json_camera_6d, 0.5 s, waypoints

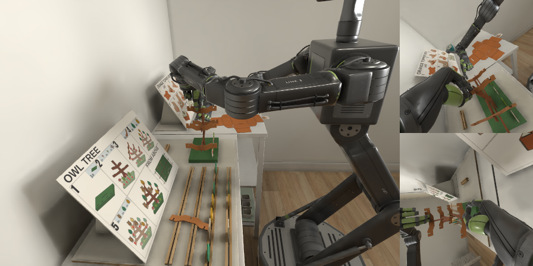R 32 -96 1166, 24 17 -96, -63 78 -2, 0, tips 33 78 95, 29 110 121, 5 40 64, -10 38 59, -22 38 55. L -12 -108 962, 12 87 48, -15 49 -86, 0, tips 15 -40 124, 24 -52 125, 6 -52 126, -10 -42 56, -22 -42 51. Base. Camera 554, -7 -89 -44
{"right": {"position": [0.032, -0.096, 1.166], "rotation": [-0.742, -0.602, -0.295, -0.626, 0.780, -0.016], "gripper": 0.000, "thumb": [0.033, 0.078, 0.095], "index": [0.029, 0.110, 0.121], "middle": [0.005, 0.040, 0.064], "ring": [-0.010, 0.038, 0.059], "little": [-0.022, 0.038, 0.055]}, "left": {"position": [-0.012, -0.108, 0.962], "rotation": [0.982, -0.034, -0.188, -0.147, 0.492, -0.858], "gripper": 0.000, "thumb": [0.015, -0.040, 0.124], "index": [0.024, -0.052, 0.125], "middle": [0.006, -0.052, 0.126], "ring": [-0.010, -0.042, 0.056], "little": [-0.022, -0.042, 0.051]}, "base": [0.000, 0.000, 0.000]}

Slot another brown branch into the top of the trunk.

{"right": {"position": [0.074, -0.154, 1.127], "rotation": [-0.875, -0.371, -0.310, -0.423, 0.898, 0.118], "gripper": 0.000, "thumb": [0.033, 0.078, 0.095], "index": [0.029, 0.110, 0.121], "middle": [0.005, 0.039, 0.064], "ring": [-0.010, 0.038, 0.059], "little": [-0.022, 0.038, 0.054]}, "left": {"position": [-0.012, -0.110, 0.962], "rotation": [0.982, -0.036, -0.187, -0.146, 0.490, -0.859], "gripper": 0.018, "thumb": [0.015, -0.029, 0.124], "index": [0.024, -0.064, 0.126], "middle": [0.006, -0.063, 0.125], "ring": [-0.010, -0.040, 0.059], "little": [-0.021, -0.040, 0.053]}, "base": [0.000, 0.000, 0.000]}
